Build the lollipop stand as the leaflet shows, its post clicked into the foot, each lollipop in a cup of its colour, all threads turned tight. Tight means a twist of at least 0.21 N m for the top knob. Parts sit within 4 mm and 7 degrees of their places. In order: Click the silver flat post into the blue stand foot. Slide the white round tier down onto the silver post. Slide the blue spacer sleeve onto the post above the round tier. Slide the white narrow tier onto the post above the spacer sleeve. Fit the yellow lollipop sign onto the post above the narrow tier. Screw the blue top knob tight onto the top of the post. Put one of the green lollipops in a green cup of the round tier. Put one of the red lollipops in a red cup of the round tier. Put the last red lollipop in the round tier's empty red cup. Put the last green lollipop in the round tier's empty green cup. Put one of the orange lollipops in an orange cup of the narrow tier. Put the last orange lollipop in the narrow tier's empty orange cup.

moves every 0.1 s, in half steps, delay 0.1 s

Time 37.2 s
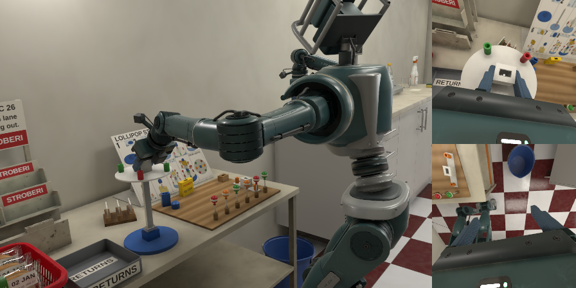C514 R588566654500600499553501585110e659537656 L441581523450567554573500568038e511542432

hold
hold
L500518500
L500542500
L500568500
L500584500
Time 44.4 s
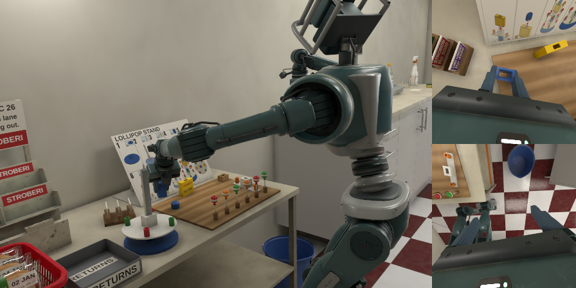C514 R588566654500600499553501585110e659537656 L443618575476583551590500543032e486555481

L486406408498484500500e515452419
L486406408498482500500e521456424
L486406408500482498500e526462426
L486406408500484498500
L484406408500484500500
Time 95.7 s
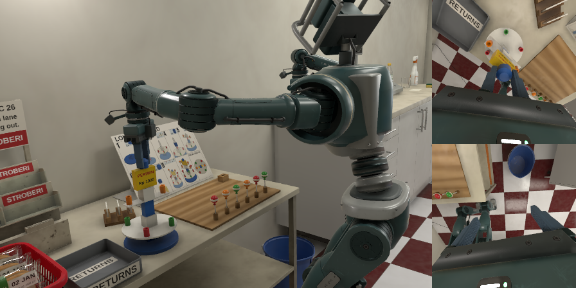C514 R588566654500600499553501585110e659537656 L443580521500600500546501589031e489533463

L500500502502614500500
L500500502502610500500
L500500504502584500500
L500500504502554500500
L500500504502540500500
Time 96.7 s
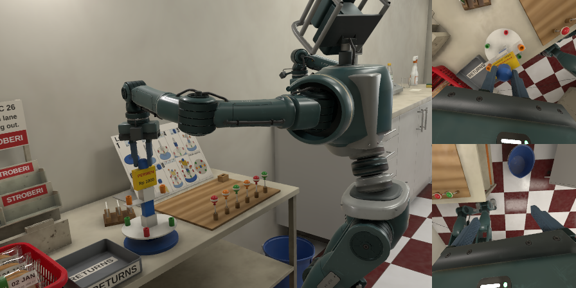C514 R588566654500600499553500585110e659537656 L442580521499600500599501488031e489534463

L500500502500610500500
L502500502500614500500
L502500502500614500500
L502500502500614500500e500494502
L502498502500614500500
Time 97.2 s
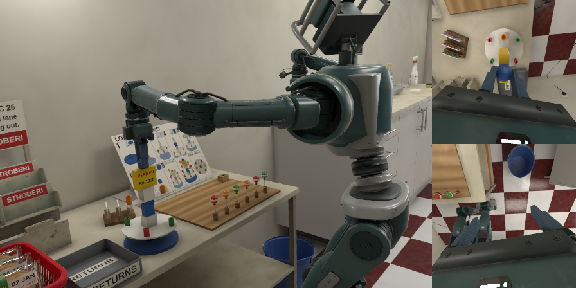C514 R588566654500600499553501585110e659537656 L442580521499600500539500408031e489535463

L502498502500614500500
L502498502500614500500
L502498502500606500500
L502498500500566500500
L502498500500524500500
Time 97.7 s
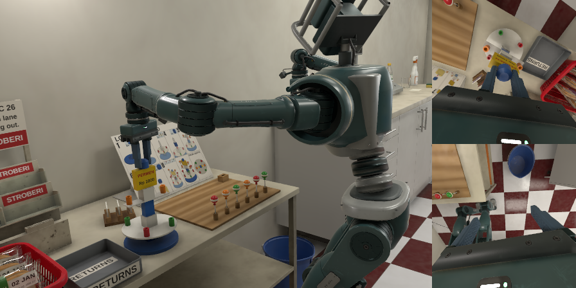C514 R588566654500600499553500585110e659537656 L442580521499600499443499418031e489535464

hold
hold
L500500500500482500510
L500500500500462500508
L502500500500440500500
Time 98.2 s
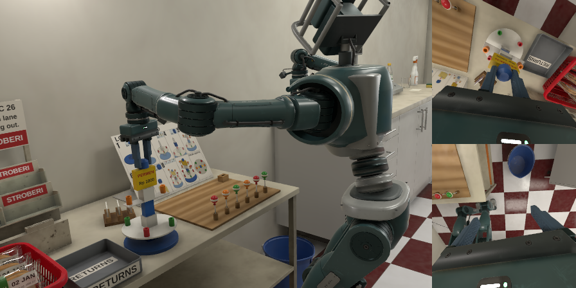C514 R588566654500600499553501585110e658537656 L442580521499600500447499415036e489535464

L500502500500418500500
L500502500500400500500e500494500
L500500500500392500500
L500498500500388500500
L500500500502386500500
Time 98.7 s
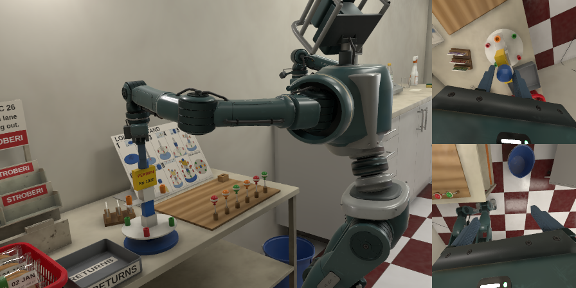C514 R588566654500600499553501585110e659537656 L443580521499600500530500405039e489534464

L500500500502386500500
L500500500500386498500
L500500500500386498500e500490502
L500500500500386500500
L500500500500386500500
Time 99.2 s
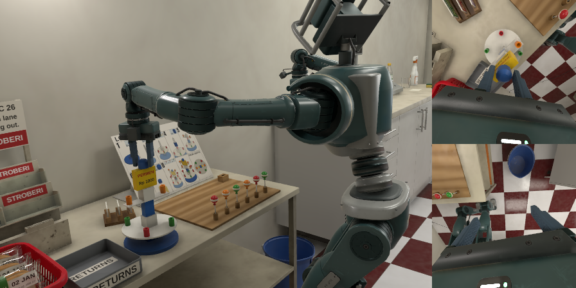C514 R588566654500600499553501585110e659537656 L442580521499600500600501493039e489533463

L500500500500388500500
L500500500500386500500
L500500500500386498500
L500500500500386498500
L500500500500388500500
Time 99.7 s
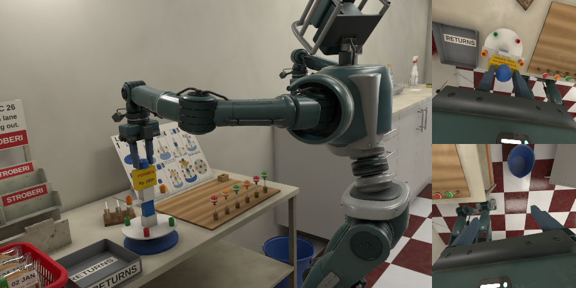C514 R588566654500600499553501585110e659537656 L442580521500600501563500578039e489534463

L500500500500386500500e500494500
L500500500500386500500
L500500500500386500500
L500500500500388498500
L500500500500386498500
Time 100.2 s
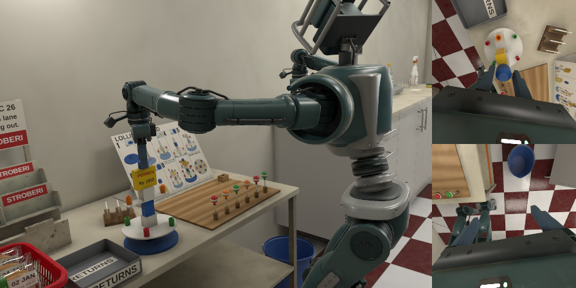C514 R588566654500600499553501585110e659537656 L442580521499600501461499592039e490533463

L500500500498386500500
L500500500498388500500e500494502
L500500500500386498500
L500500500500386500500
L500500500500394500500
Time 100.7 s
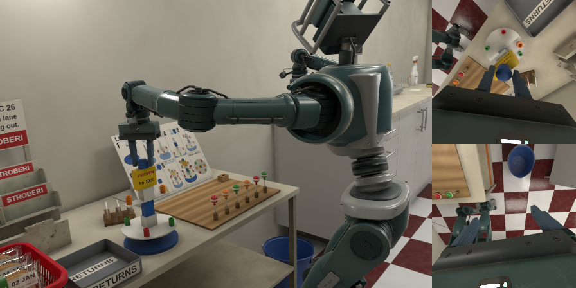C514 R588566654500600499553501585110e659537656 L442580521499600500400499509039e489533463

L500500500500434500500
hold
L500500500500496500500
L500500500
hold
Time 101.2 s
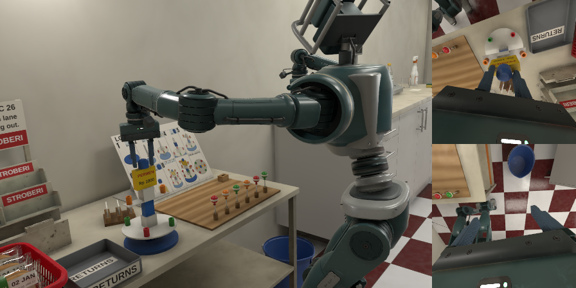C514 R588566654500600499553501585110e659537656 L442580521499600500405499469039e489533463

L500500500500504500486
L500500500500518500500
L500500500500536500500
L500500500500560500500e500492502
L500500500500582500500
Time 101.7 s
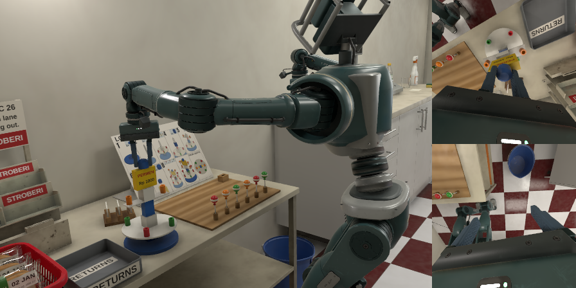C514 R588566654500600499553501585110e659537656 L442580521499600500401499489031e489533463

L500500500500598500500
L500500500500608500500
L500500500500614500500
L500500500500614500500
L500500500502614500500
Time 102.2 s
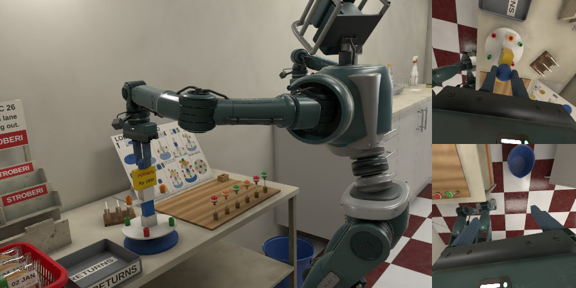C514 R588566654500600499553501585110e659537656 L443580521499600500443500582031e489533463

L498500500502614500500
L498500502502614502500e500494500
L498500502502614502500
L498500502502614500500
L498500502502614500500
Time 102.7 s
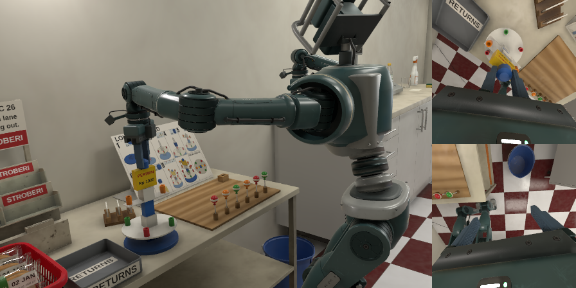C514 R588566654500600499553501585110e659537656 L443580521500600500536500593031e489533463

L500500502502614500500
L500500502502608500500
L500500504502582500500
L500500504502554500500
L500500504502540500500
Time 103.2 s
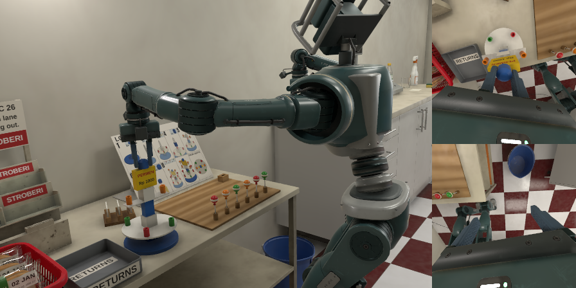C514 R588566654500600499553501585110e659537656 L442580521499600500596501529031e489534463

L500500504502538500500
L500500504502538500500
L500500504502542500500e500496500
L500500504502568500500
L500500504502594500500
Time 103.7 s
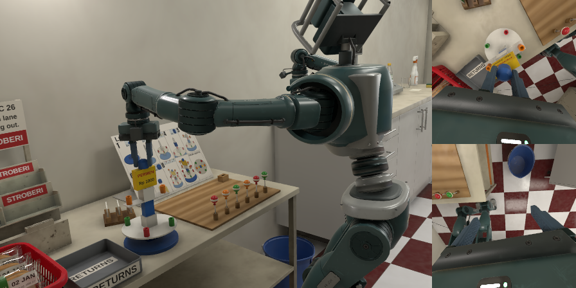C514 R588566654500600499553501585110e659537656 L442580521499600500599501488031e489534463

L500500504502580500500
L502500504502552500500
L502500502500540500500
L502500502500538500500
L502500502500538500500
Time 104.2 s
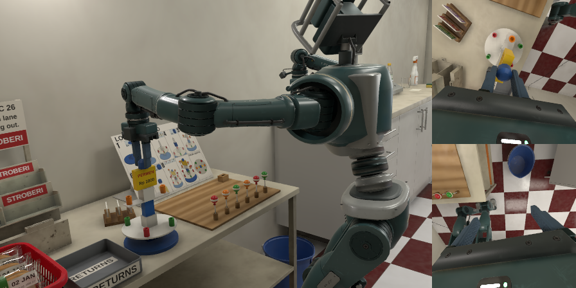C514 R588566654500600499553501585110e659537656 L442580521500600500575500434031e489534463

L502500502500544500500
L502500502500570500500e500492502
L502498502502598500500
L502498502502610500500
L502498502500614500500
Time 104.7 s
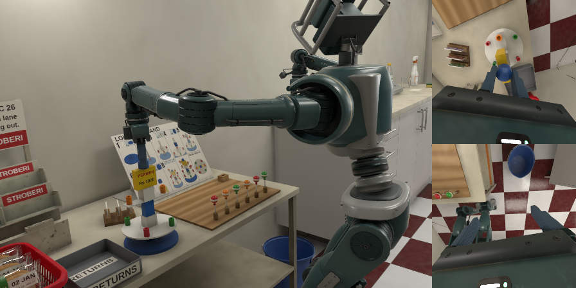C514 R588566654500600499553501585110e659537656 L442580521500600500518500402031e489534463

L502498502502614500500
L502498502502606500500
L502498502502566500500
L502498500502524500500
hold
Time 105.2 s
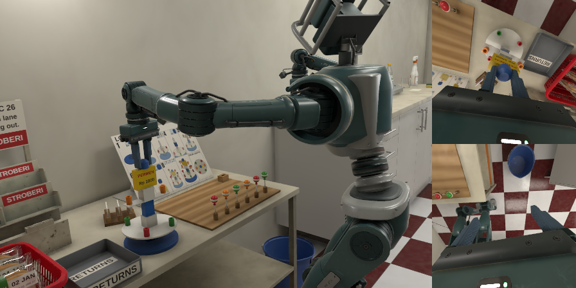C514 R588566654500600499553501585110e659537656 L442580521499600499440499420031e489535464

hold
L502500500500484500510
L502500500500464498509
L502500500502440498500
L498500500500420500500e502492498
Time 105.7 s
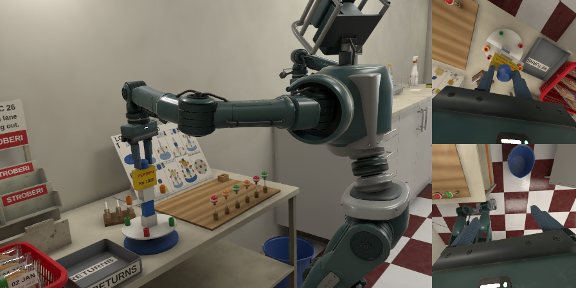C514 R588566654500600499553501585110e659537656 L443580521500600500455500411040e489535464

L498502500500404500500
L500500500500396500500
L500500500500392500500
L500500500500392500500
L500500500500390500500
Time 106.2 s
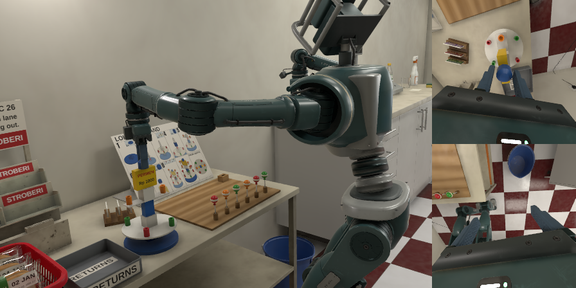C514 R588566654500600499553501585110e659537656 L442580521499600500546500411040e489534463

L500500500500390500500
L500500500500392498500
L500500500500390498500e500496500
L500500500500390500500
L500500500500392500500
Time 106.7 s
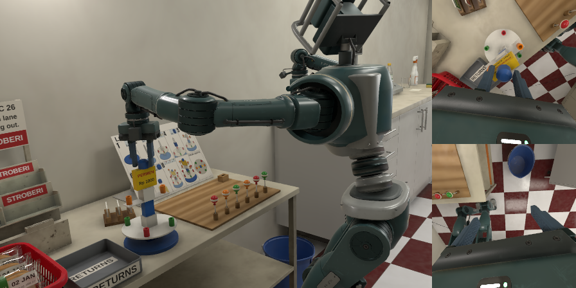C514 R588566654500600499553501585110e659537656 L442580521500600500600500495040e489534463

L500502500500392500500
L500500500500390500500e502496496
L500500500500390500500
L500498500500390500500
L500500500500392500500
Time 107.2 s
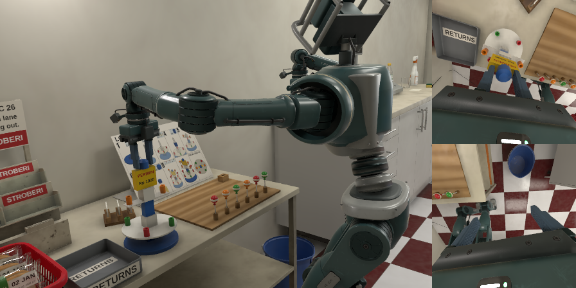C514 R588566654500600499553501585110e659537656 L442580521499600501555500583040e489534463

L500500500500392498500
L500500500500390498500e500492502
L500500500500390500500
L500500500498390500500
L500500500500398498500
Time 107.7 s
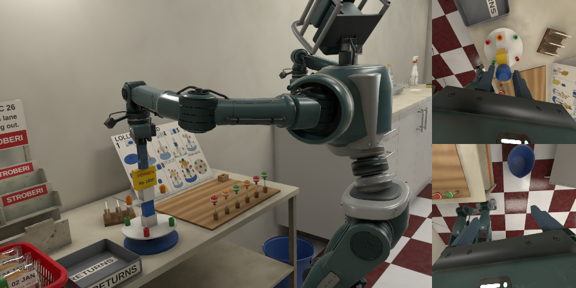C514 R588566654500600499553501585110e659537656 L442580521499600501456499590040e490533463

L500500500500438500500
hold
hold
L500500500500500500500
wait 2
L500500500500516500485
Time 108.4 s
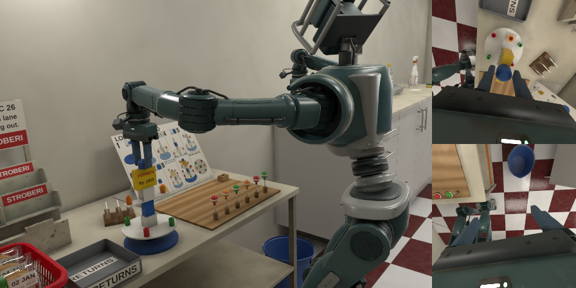C514 R588566654500600499553501585110e659537656 L442580521499600500426499567040e490533463

L500500500500536500500
L500500500500558500500
L500500500500578500500
L500500500500596500500
L500500502500600500500e500496502
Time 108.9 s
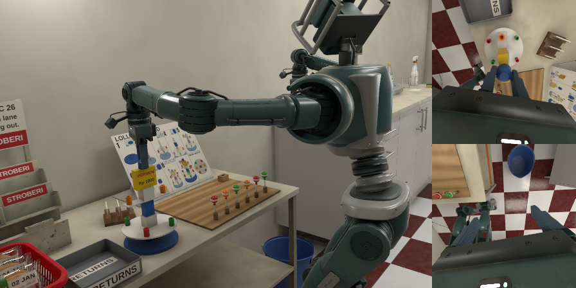C514 R588566654500600499553501585110e659537656 L443580521499600500478500598031e489534463

L498500502500578500500
L498500502500552500500
L500500502500538500500
L500500502500536502500
L498500502500536502500
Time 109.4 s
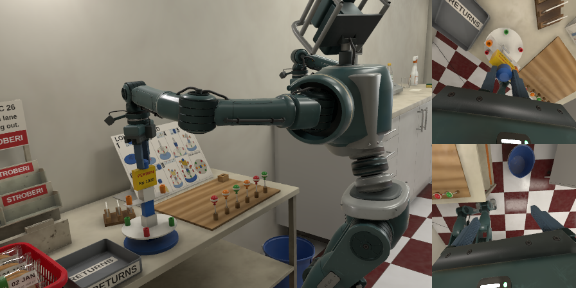C514 R588566654500600499553501585110e659537656 L443580521500600500527500596031e489533463

L498500502500542500500
L500500502500566500500
L500500502500594502500
L500500502502606500500
L500500502502610500500e500498500
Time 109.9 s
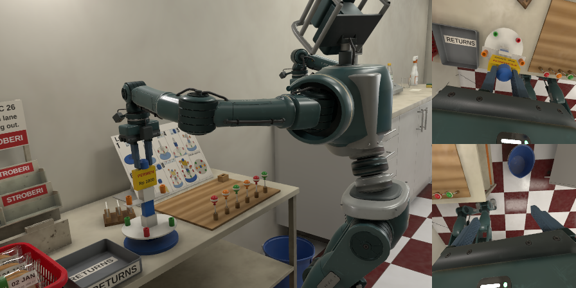C514 R588566654500600499553501585110e659537656 L443580521500600500585500553031e489534463

L500500504502610502500
L500500504502604500500
L500500502500580500500
L500500502502552500500
L500500502502538500500
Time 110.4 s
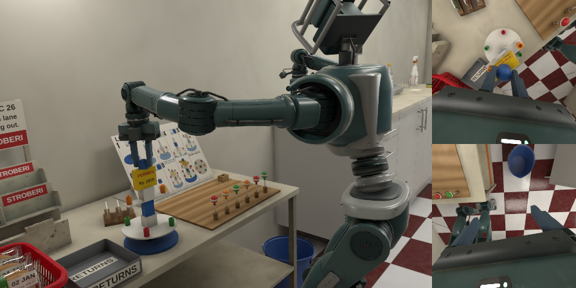C514 R588566654500600499553501585110e659537656 L442580521500600500598500478031e489534463

L500500502500536500500
L500500502500536500500
L502500502502540502500
L502500502502566502500
L500500502500594500500e500496502
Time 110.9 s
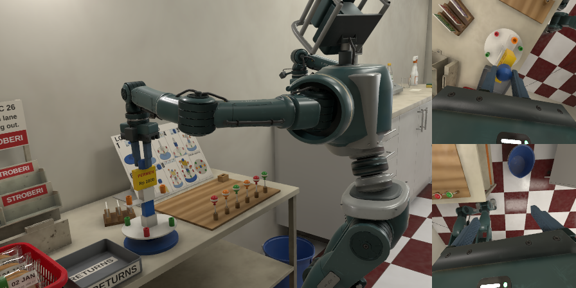C514 R588566654500600499553501585110e659537656 L442580521500600500582500443031e489535463

L500500502500608500500
L502500502502610500500
L502500502502610500500
L502500502500604500500
L500500500500464500500
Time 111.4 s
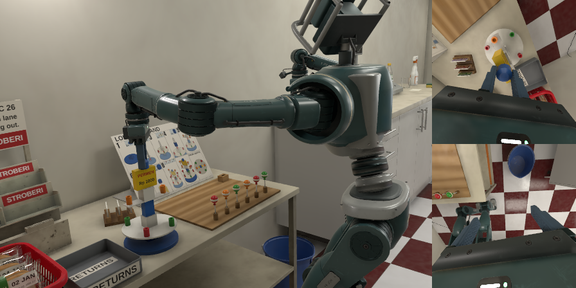C514 R588566654500600499553501585110e659537656 L442580521500600500496500400031e489535463

L498500500500420500504
L500500500
hold
L500500500500498500504
L500500500500506500500
L500500500500522500500
